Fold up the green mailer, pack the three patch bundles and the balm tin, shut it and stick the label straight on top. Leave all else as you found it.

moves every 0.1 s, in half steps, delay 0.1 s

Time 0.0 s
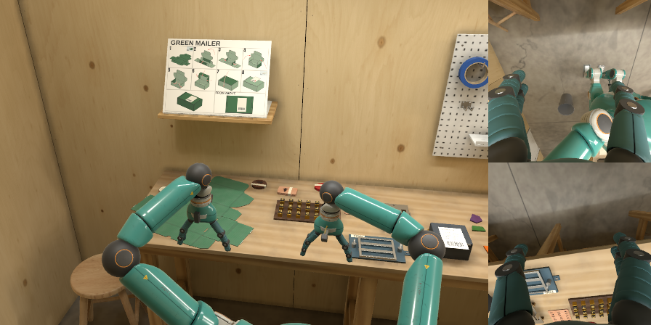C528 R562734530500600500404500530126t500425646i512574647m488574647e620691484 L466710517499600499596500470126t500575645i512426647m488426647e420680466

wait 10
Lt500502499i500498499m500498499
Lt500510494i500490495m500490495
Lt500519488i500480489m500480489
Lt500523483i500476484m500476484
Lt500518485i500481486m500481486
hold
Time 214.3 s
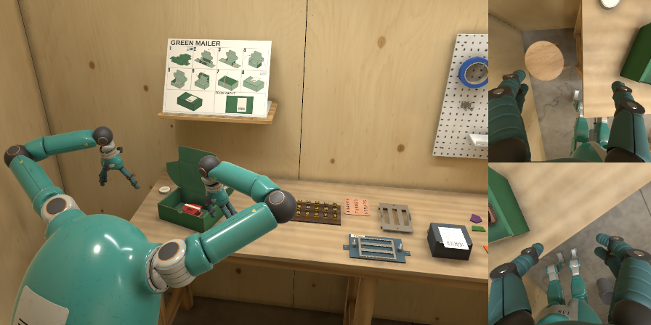C528 R477725568513598514573500432080t500450646i512548647m488547647e523671507 L372724631506598518596500471126t500575646i512426646m488426647e297677599

L509502511502510499500t500488500i500513500m500512500
L519504527502522499500t500489500i500512500m500511500
L533506543505538497500t500491500i500511500m500511500
L543508557507550496500t500493500i500512500m500511500
L549510565510558495500t500494500i500512500m500511500
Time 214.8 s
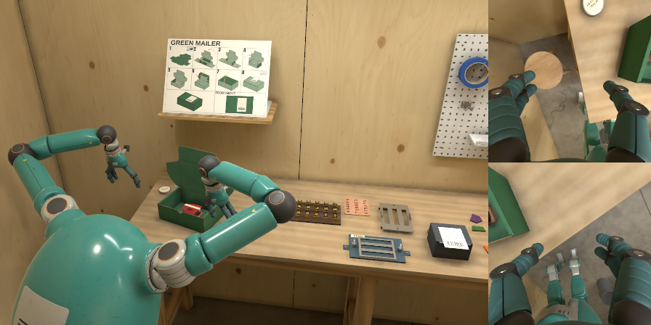C528 R477725568513598514573500432080t500450646i512548647m488547647e523671507 L379726640513597519584499446098t500560646i512445647m488444647e302676603

L551510568510560495500t500494499i500505500m500510500
L550510570510560495500t500493499i500505500m500504500
L550510570510560495500t500493500m500504500
L551510568509562497500t500502500i500502500m500501500e548500529
L549512565509558497500t500497501i500506500m500507500e555502531
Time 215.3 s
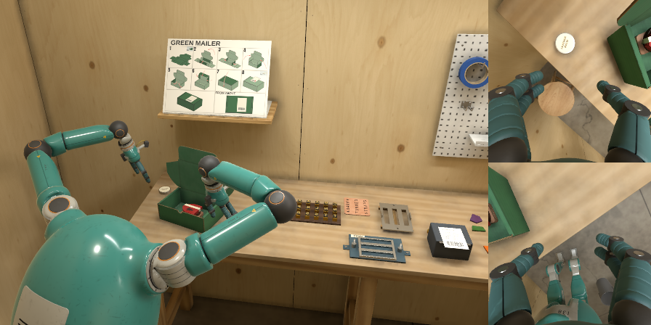C528 R477725568513598514573500432080t500450646i512548647m488547647e523671507 L393729658527595514542502409081t500552646i512453647m488453647e313677611

L547518558509550497500t500496500i500501500m500501500e552508528
L540532546507540496500t500498500i500501500
L533548529505524497500t500492500i500505500m500505500
L528560517502510499500t500500499i500499500m500500499
L526564510t500499500m500499500
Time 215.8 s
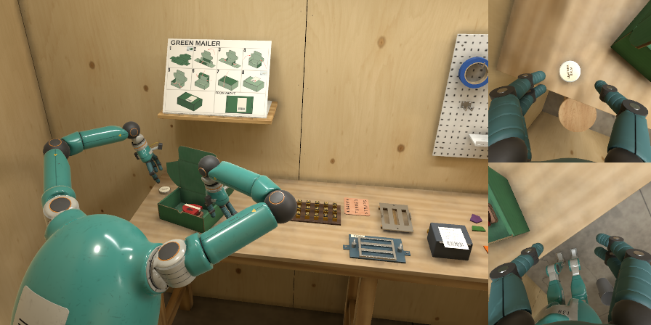C528 R477725568513598514573500432080t500450646i512548647m488547647e523671507 L405741669533594509512505401073t500547646i512456647m488457647e325681618

L521558506m500497500
L513540504
L508522502
L502510501
hold
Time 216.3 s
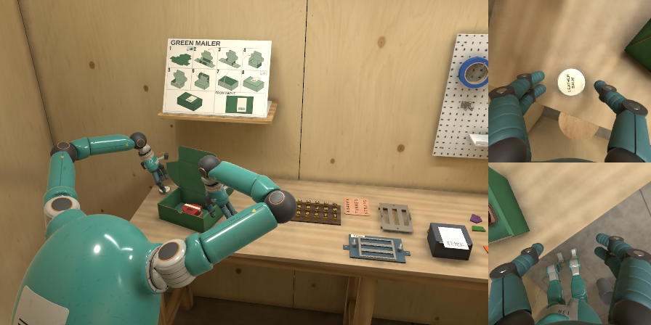C528 R477725568513598514573500432080t500450646i512548647m488547647e523671507 L408749670533594509512506401075t500547646i512454647m488455647e328685620

hold
Lt500498500i500502500m500502500
L501502498t500497500
L501506498t500499500
L499510498t500497500i500503500m500503500
L499510498t500490499i500508500m500508500
L499510498t500499500i500501500m500501500
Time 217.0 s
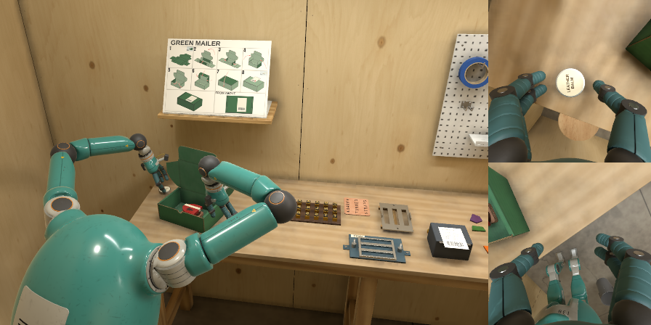C528 R477725568513598514573500432080t500450646i512548647m488547647e523671507 L408750669533594510512506401069t500544646i512457647m488457647e328686620

L499508498t500502500m500498500
L499510498
L498510499i500498500
L500512500
L502510501
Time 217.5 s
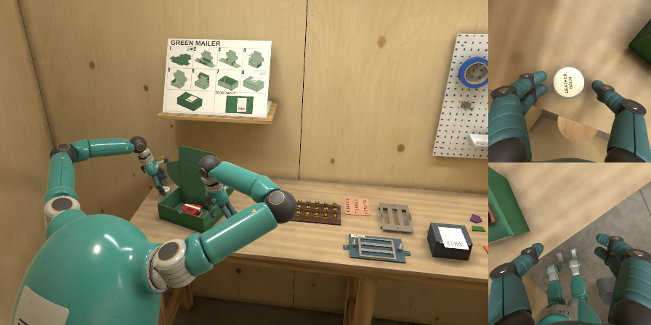C528 R477725568513598514573500432080t500450646i512548647m488547647e523671507 L407753669533594509512506401069t500544646i512458647m488457647e328687620

L502510501
L500510500
L500512500
L500500500
hold
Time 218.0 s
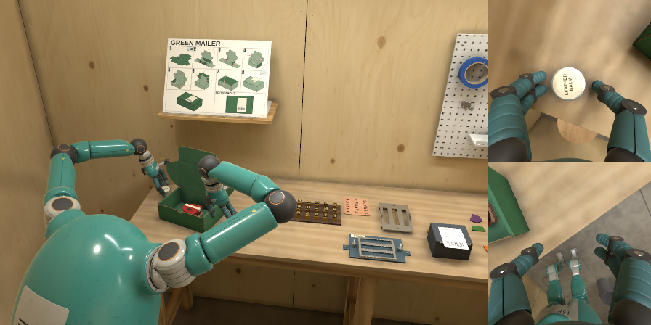C528 R477725568513598514573500432080t500450646i512548647m488547647e523671507 L407755669534594509512506401069t500544646i512457647m488457647e328687620

hold
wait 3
Lt500499500i500502500m500502500
Lt500490500i500510500m500510500
Lt500488500i500512500m500512500
Lt500488500i500512500m500512500
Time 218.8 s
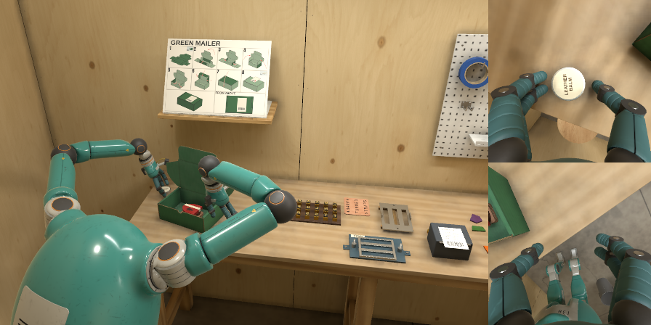C528 R477725568513598514573500432080t500450646i512548647m488547647e523671507 L408755669533594509512506401059t500539646i512462647m488462647e328687620

Lt500499500i500501500m500501500
Lt500495499i500503499m500504499
Lt500490497i500506498m500508498
Lt500486497i500510498m500511498
Lt500488497m500511498
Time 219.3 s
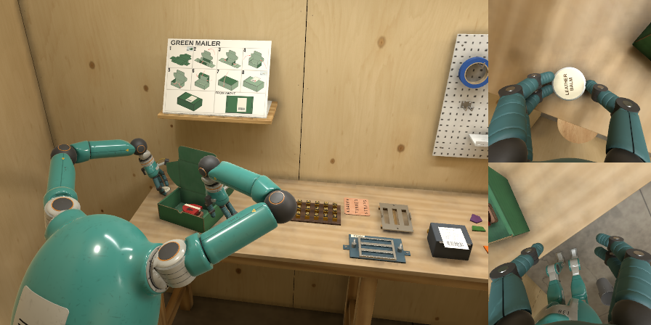C528 R477725568513598514573500432080t500450646i512548647m488547647e523671507 L407755669533594510512506401044t500531645i512471646m488468647e328687620

Lt500487497i500507499m500514497
hold
hold
L496488499
L494470498
L492442498
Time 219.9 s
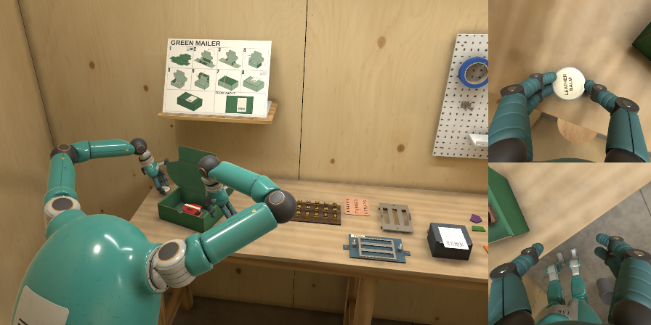C528 R477725568513598514573500432080t500450646i512548647m488547647e523671507 L407753669533594510512506401043t500530645i512473646m488468647e327686620

L489420495
L486410492
L479414485500496500500
L468432469500486500500
L456456451500474500500
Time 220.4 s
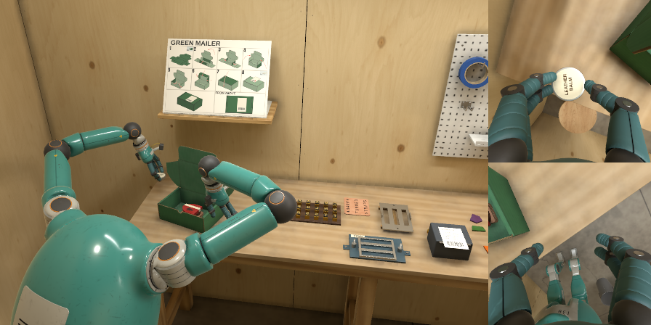C528 R477725568513598514573500432080t500450646i512548647m488547647e523671507 L403732666533594511515506401043t500530645i512473646m488468647e320680616

L457478435500462500500
L468494426498452499500e446486465
L489502428498446499500e472484477
L510504432498442501500
L524504434498442501500
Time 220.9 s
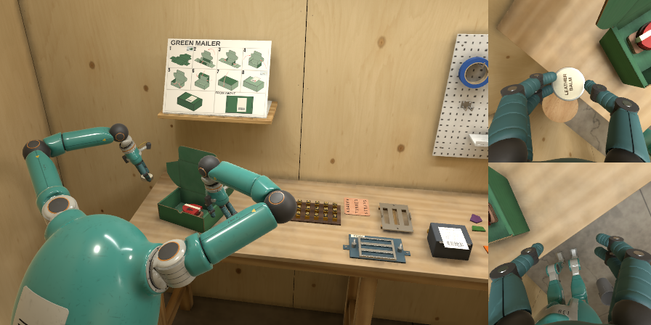C528 R477725568513598514573500432080t500450646i512548647m488547647e523671507 L395728648526593524554506416043t500530645i512473646m488468647e310676609

L536502436498446499500
L558502440498456499500
L580502445498470499500
L597502450500480500500e608476531
L603502450500484500500e618476523
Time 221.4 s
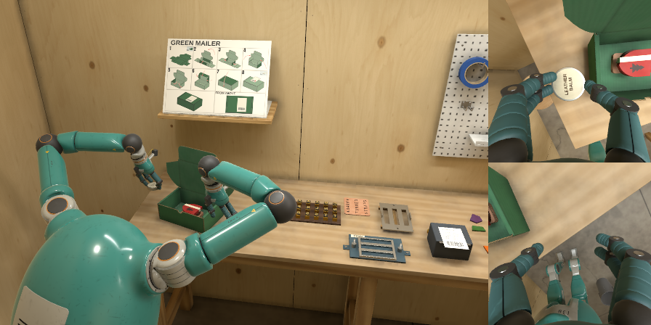C528 R477725568513598514573500432080t500450646i512548647m488547647e523671507 L410728632515594532582506443043t500530645i512473646m488468647e330671616

L606504453498488499500e621482516
L605510459498490499500e619492509
L597526471e608502503
L582542483501498498500
L556556496
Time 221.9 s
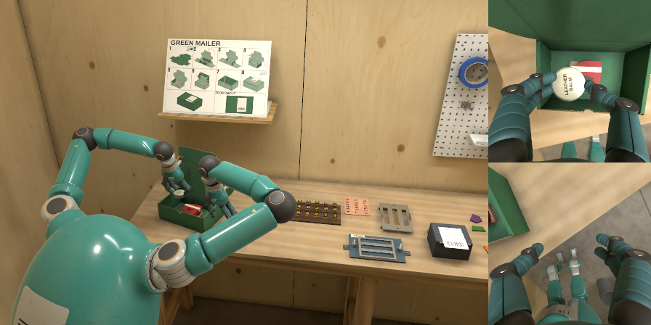C528 R477725568513598514573500432080t500450646i512548647m488547647e523671507 L437733622512594533587506451043t500530645i512473646m488468647e360670618

L527562502
L510546503500500500500
L502524501
L500508500
hold
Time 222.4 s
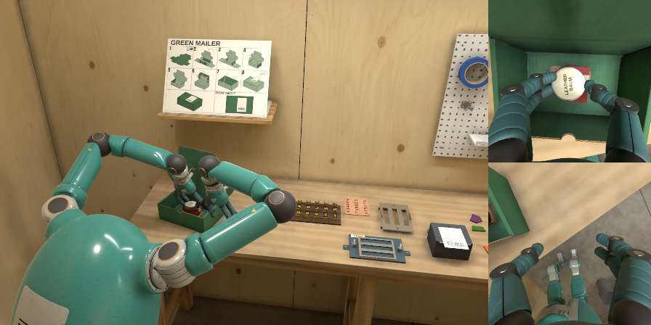C528 R477725568513598514573500432080t500450646i512548647m488547647e523671507 L443744621512594533587506451043t500530645i512473646m488468647e365675619

L500500500
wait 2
Rt500497501i500504501m500505501
Rt500488502i500513502m500513501
Rt500479501i500519501m500516501
Rt500482500i500517500m500516500
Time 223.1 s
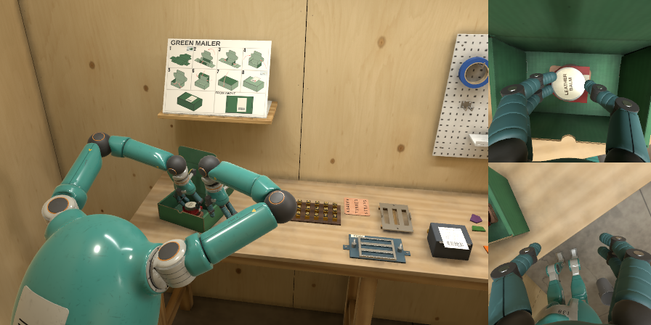C528 R477725568513598514573500432104t500438648i512560648m488559648e523671507 L443744621512594533587506451043t500530645i512473646m488468647e365675619

Rt500489499i500514498m500514498
Rt500492498m500510498
Rt500496499
Rt500498499
Rt500504500i500496500m500496500 Lt500490498i500505499m500511498
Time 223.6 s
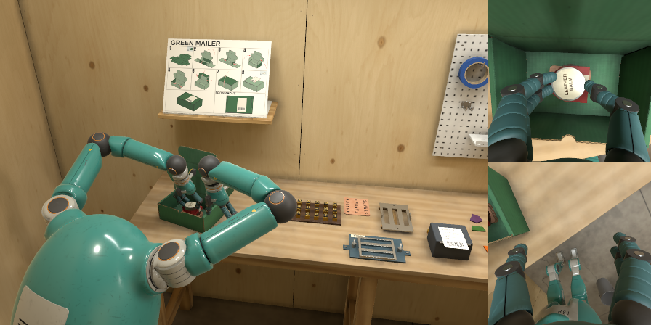C528 R477725568513598514573500432126t500425646i512574647m488573646e523671507 L443744621512594533587506451043t500530645i512473646m488468647e365675619

Rt500512500i500488500m500488500 Lt500497500i500502500m500504500
Rt500512500i500488500m500488500 Lt500501500i500499500m500499500
Rt500510500i500489500m500489500 Lt500502500i500498500m500498500
Rt500507500i500489500m500489500 Lt500503500i500496500m500497500
Rt500505500i500489500m500489500 Lt500504500i500495500m500496500
Rt500505500i500489500m500489500 Lt500507500i500491501m500495500
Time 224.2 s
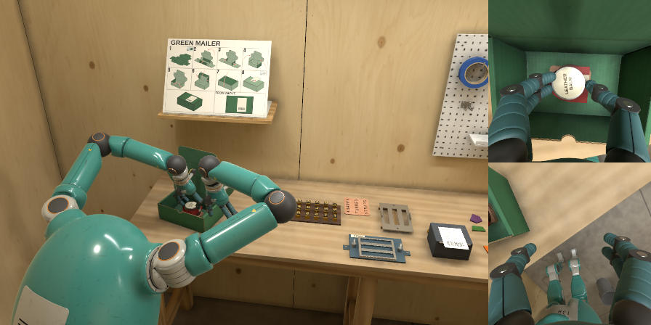C528 R477725568513598514573500432097t500441646i512555647m488555647e523671507 L443744621512594533587506451048t500534645i512470646m488465647e365675619

Rt500507499i500489497m500489497 Li500492501
Rt500508499i500489493m500488493
Rt500508499i500487487m500487487 Li500497500
Rt500509498i500488487m500488487
Rt500509494i500489491m500490491
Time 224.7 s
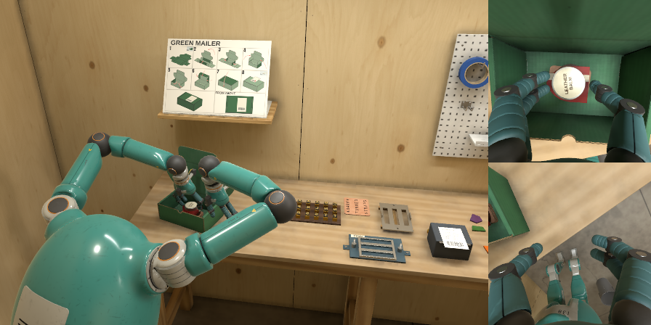C528 R477725568513598514573500432067t500451645i512535637m488535637e523671507 L443744621512594533587506451061t500540645i512462647m488461647e365675619

Rt500509491i500490496m500490496
Rt500511488
Rt500511489
Rt500509494
Rt500507498
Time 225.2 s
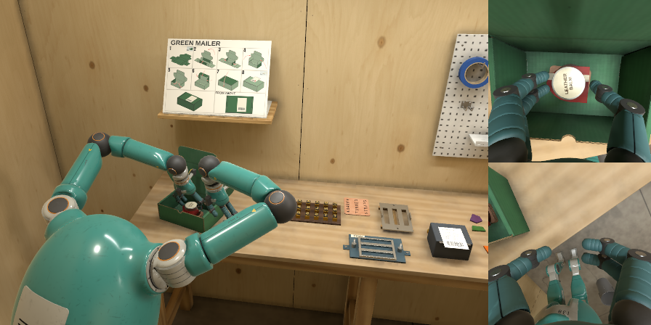C528 R477725568513598514573500432038t500469631i512524631m488524631e523671507 L443744621512594533587506451061t500540645i512461647m488461647e365675619

Rt500505500
Rt500495502i500498499m500499499
Rt500503500i500499500m500499500
Rt500503499m500499500
Rm500501500
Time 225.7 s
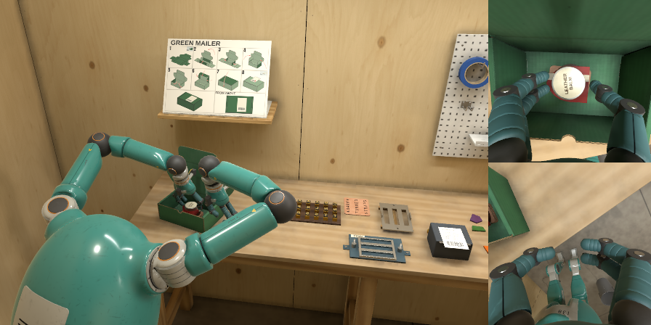C528 R477725568513598514573500432033t500473631i512523631m488523630e523671507 L443744621512594533587506451061t500540645i512461647m488461647e365675619

Rm500501500
hold
L500498500
L500490500
L497476497
L488452490499496498500
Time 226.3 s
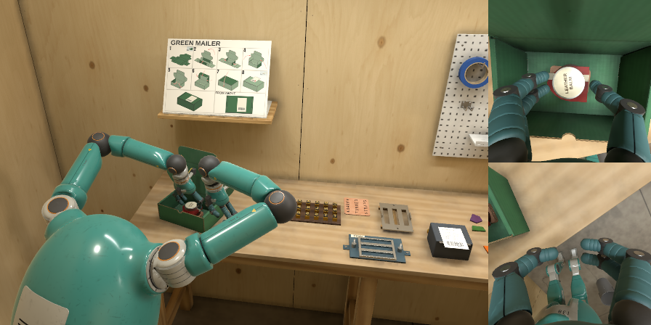C528 R477725568513598514573500432030t500476629i512523631m488523631e523671507 L443742621512594533587506451061t500540645i512461647m488461647e364674619

L476428482499490496500
L459412477499484491500e452452485
L446404473498478487500
L441404474496474484500
L444412479496474486500
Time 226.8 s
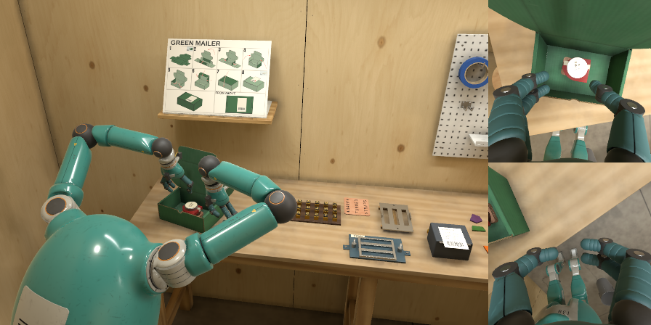C528 R477725568513598514573500432030t500476629i512523631m488523631e523671507 L430716615517593534595494469061t500540645i512461647m488461647e350663615

L458436485497480491500
L476460491498488493500
L489482495499494498500
L496494499
hold
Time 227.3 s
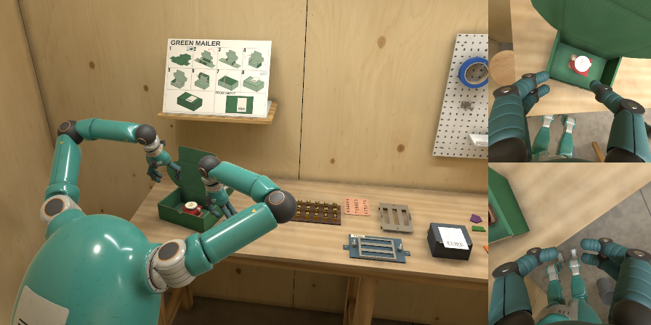C528 R477725568513598514573500432030t500476629i512523631m488523631e523671507 L425708613518592534597490477061t500540645i512461647m488461647e343660613

hold
Lt500502500i500498500m500498500
Lt500511503i500489502m500490502
Lt500520503i500477502m500478502
Lt500528500i500475500m500475500
Lt500524498i500477498m500476498
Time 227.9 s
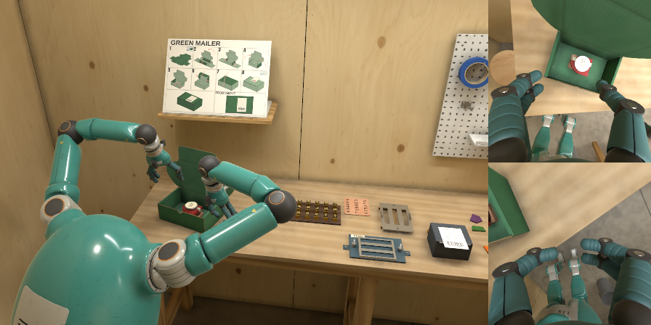C528 R477725568513598514573500432030t500476629i512523631m488523631e523671507 L425708613518592534597490477101t500560648i512441649m488441649e343660613

Li500485498
Lt500507498m500492498
hold
hold
R497500503502500499500 L502492501499494496500t500492500i500508500m500508500
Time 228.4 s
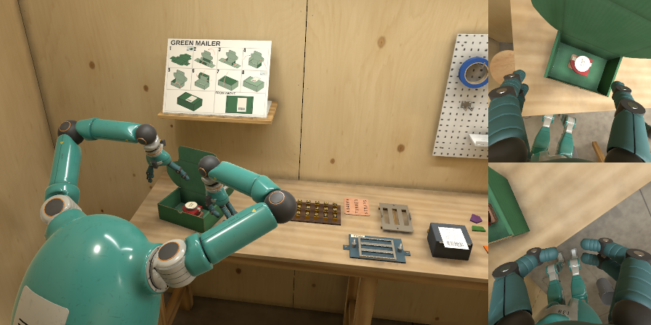C528 R477725568513598514573500432030t500476629i512523631m488523631e523671507 L425708613518592534597490477126t500575646i512426647m488426646e343660613

R494502506503498497500 L504482501498488493500t500488500i500512500m500512500
R490502514506496495500 L504468501498478487500t500489500i500510499m500512500
R484502518508494494500 L506458500497468482500t500492499i500510499m500511499e496478486
R478504525513494491500 L508450500496462480500t500493500i500510500m500511500
R474506532516492490500 L510446501494462477500t500494500i500512500m500512500
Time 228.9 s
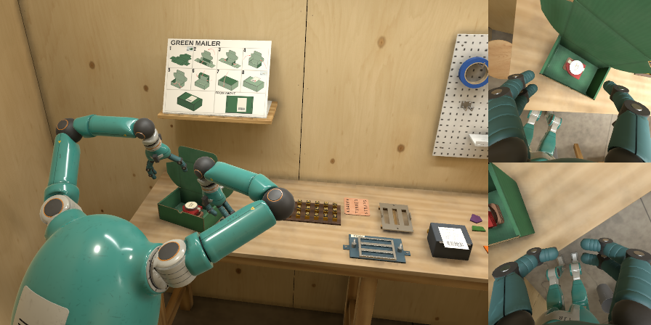C528 R474726572517596521576500435030t500476629i512523631m488523631e521671511 L427699613521591536597477500098t500560646i512443647m488445646e343656611

R470508537518490489500 L511448503494462477500t500494500i500512500m500513499
R467508538519490487500 L513452506496462478500t500493500i500511498m500512495e511496499
R467508538519490487500 L517464512496460478500t500492500i500512492m500512489e518502503
R467508538519490487500 L525476520494460477500t500492500i500512487m500512486e519498499
R467508538519490487500 L530482524494462477500t500491496i500512486m500511489
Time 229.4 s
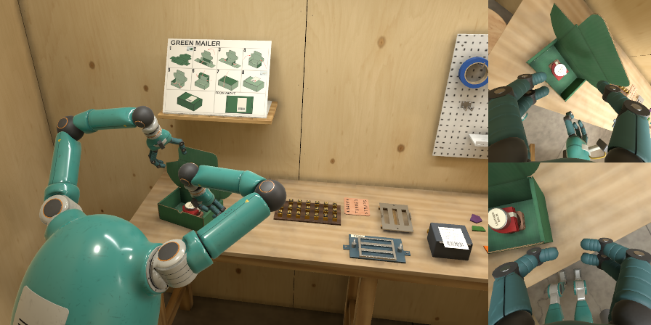C528 R465728584527588540582501443030t500476629i512523631m488523631e515671523 L433687617527587541581456540064t500548646i512465637m488467634e346654610

R469506539519490487500 L534486525496462478500t500491492i500510491m500510494
R474510538519490487500e474500536 L536490528496462478500t500491489i500510496m500508498
R481516536516492488500e477504533 L535490529496462478500t500488487i500504499
R487518536511494493500e483512528 L534492531496462478500t500489491i500504500
R495522532508496494500e491518522 L536494534496466480500t500492495
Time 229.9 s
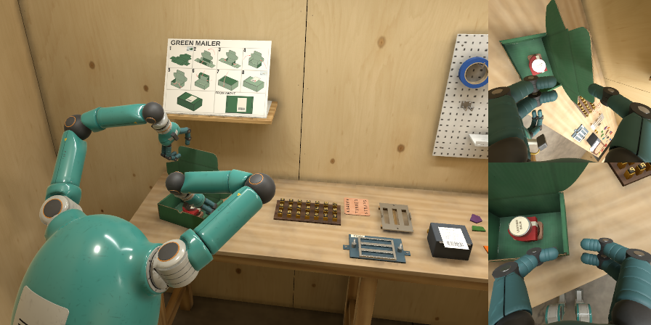C528 R459731594531579553586500449030t500476629i512523631m488523631e509672533 L441684624528583547554445564038t500531631i512475631m488476630e353653609

R501522525506496495500e496514513 L537504545498474485500t500494499
R504522520 L538510553499484491500t500498501
R506514514 L530512547499494496500t500497500i500501500
R504508507 L519510533
R501504502 L508506515
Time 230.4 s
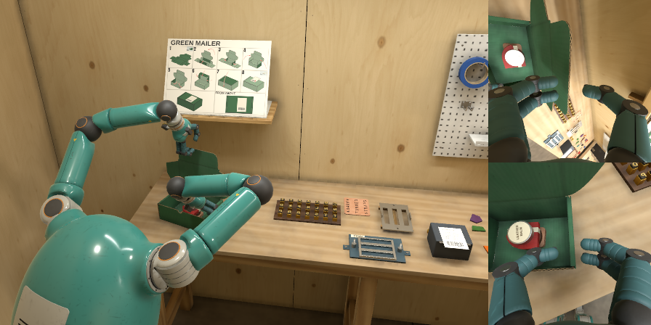C528 R460736599532577556587500451030t500476629i512523631m488523631e508675535 L450686636528582550541443571031t500525630i512477631m488477630e361656610

Lt500499500
L500500500
hold
R500502500
R503508503 L500506500
R506516508 L500512500
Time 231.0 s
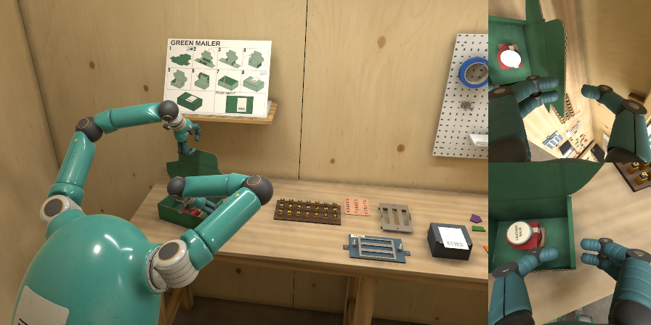C528 R460737599532577556587500451030t500476629i512523631m488523631e508676535 L450687636528582550541443571030t500525630i512477631m488477630e361656611

R508528515 L500522500
R509538517 L500530500
R510540516 L498536499
R507536512 L500534500
R504526507 L500526500
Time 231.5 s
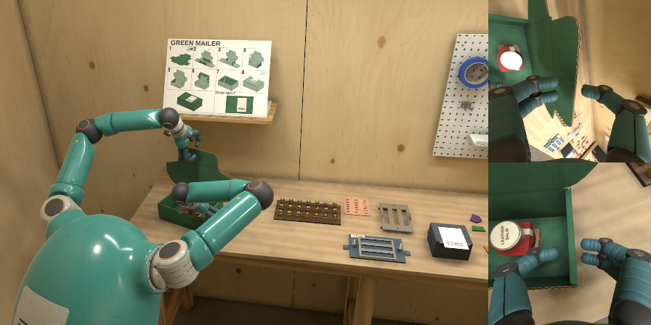C528 R462746603532577556587500451030t500476629i512523631m488523631e509682537 L450695636528582550541443571030t500525630i512477631m488477630e360659613

R503516505 L500516500
hold
R500502500
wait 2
Rt500505500i500495500m500495500
hold
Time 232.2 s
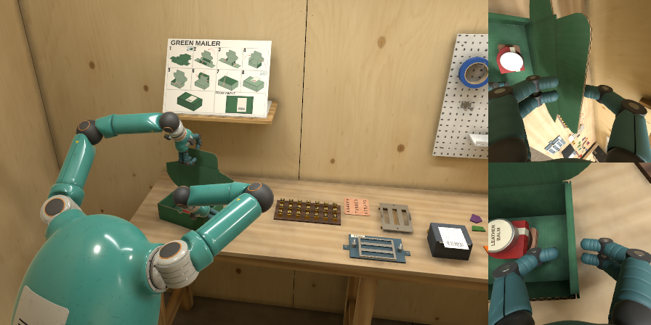C528 R463748604532577556587500451030t500476629i512523631m488523631e509684538 L450697636528582550541443571030t500525630i512477631m488477630e360660613

Ri500495500m500495500
Rt500503500i500495500m500495500
Ri500495500m500495500
Rt500503500i500495500m500495500
Rt500503500i500495500m500495500
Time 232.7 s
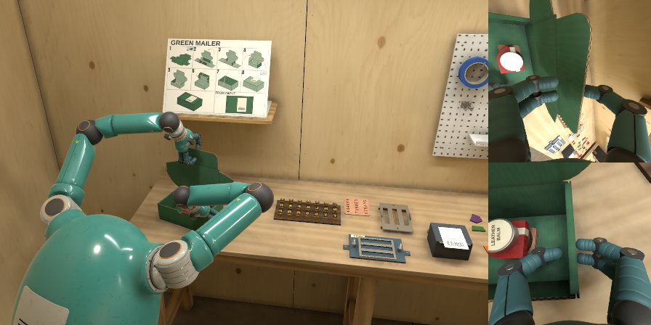C528 R463748603532577556587500451017t500482630i512515631m488515631e509684538 L450697636528582550541443571030t500525630i512477631m488477630e360660613

Rt500504500i500500499m500495500
Rt500504500m500495500
Rt500504500i500502500m500500499
Rt500504500m500501500
Rt500502498i500498499m500497498
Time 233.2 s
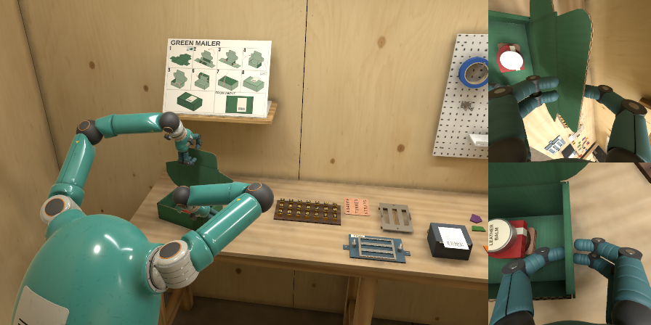C528 R463748604532577556587500451009t500488630i512514631m488512631e509684538 L450697636528582550541443571030t500525630i512477631m488477630e360660613

Rt500507495i500493497m500491496
Rt500512491i500488494m500486493
Rt500513491i500489494m500486492
Rt500514491i500490495m500486493
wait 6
Lt500495500i500505500m500505500
hold
Li500505500m500505500
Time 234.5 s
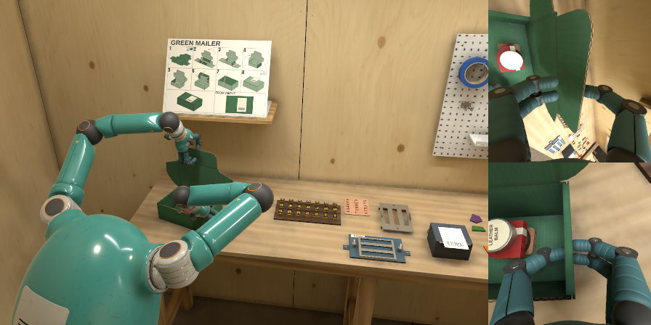C528 R463748603532577556587500451004t500489629i512510629m488510631e509684538 L450697636528582550541443571026t500522630i512479631m488479630e360660613

Lt500497500i500505500m500505500
Lt500497500i500505500m500505500
Lt500497500i500505500m500505500
Lt500496500i500505500m500505500
Lt500496500i500505500m500505500
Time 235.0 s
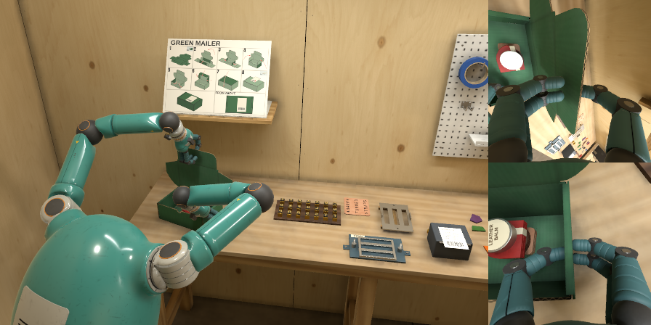C528 R463748603532577556587500451004t500489629i512510629m488510631e509684538 L450697636528582550541443571013t500517630i512487631m488487630e360660613

Lt500496499i500505500m500505500
Lt500496499i500505500m500505500
Lt500500499i500501500m500505500
Lt500498498i500502498m500502499
Lt500491495i500507496m500506496
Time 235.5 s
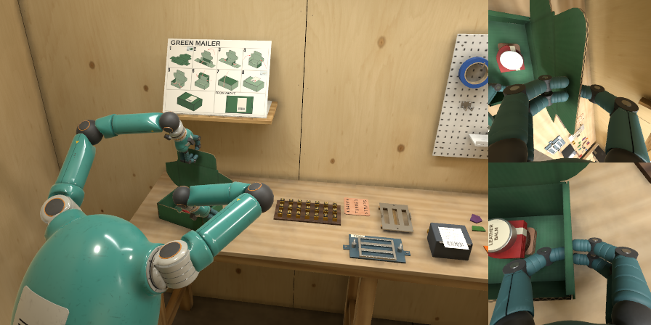C528 R463748603532577556587500451004t500489629i512510629m488510631e509684538 L450697636528582550541443571007t500515630i512491631m488492631e360660613

Lt500485491i500510494m500510493
Lt500485490i500511493m500512492
Lt500485490i500513493m500513492
Lt500486491
hold
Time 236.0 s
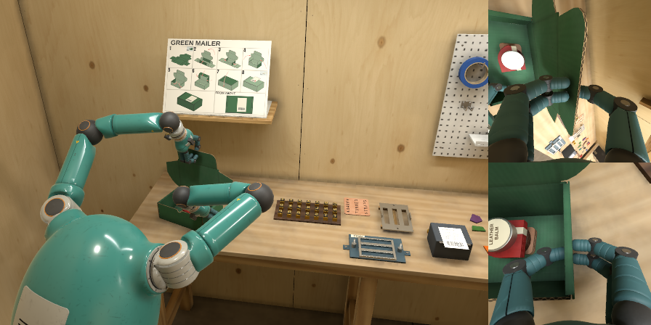C528 R463748604532577556587500451004t500489629i512510629m488510631e509684538 L450697636528582549541443571003t500512629i512492630m488492630e360660613

hold
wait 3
L499500498505500497500
L496502493507500496500
L490506486513498491500
L486510479522498488500
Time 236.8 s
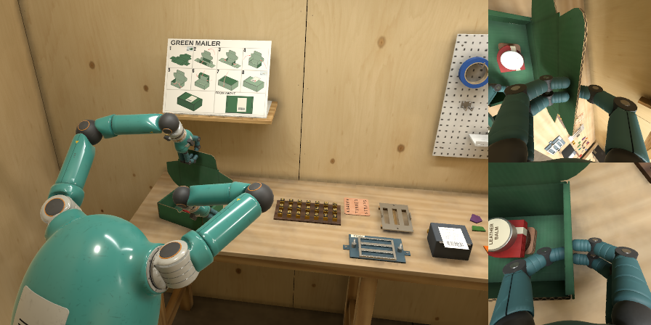C528 R463748604532577556587500451004t500489629i512510629m488509631e509684538 L449697635529580552540440569002t500512629i512493630m488492630e358660613

L486516479527500485500e473496500
L488522484530500484500e477500501
L492530491530500484500e488508505
L494534498530500484500
L499536504531498482500
